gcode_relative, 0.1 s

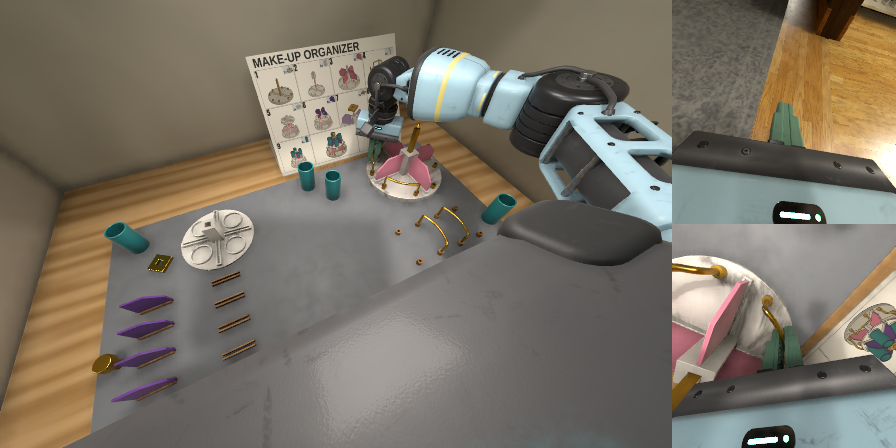R 620 -355 854, 2 2 -100, 67 74 3, 5. L -161 267 388, -82 0 -57, 0 100 0, 0. Base. Head -25 56. Camera 182 -30 1288, 51 -24 -83, -42 -91 0

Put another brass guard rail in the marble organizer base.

T1 G91 G1 X0.0 Y0.0 Z0.0 A0.0 B0.0 C0.0 S16.7
T2 G91 G1 X0.0 Y0.0 Z0.0 A0.0 B0.0 C0.0 S0.5
